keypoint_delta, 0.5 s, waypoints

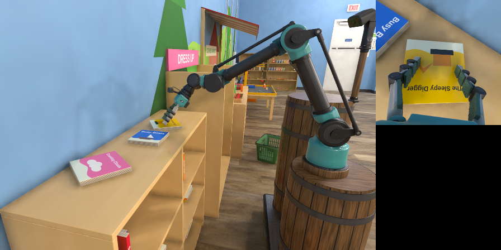R -121 341 1172, -62 78 -8, -13 0 99, 83. Camera 1276, 0 30 95, 100 0 0

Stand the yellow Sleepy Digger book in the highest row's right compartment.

R525502518513501491495502478
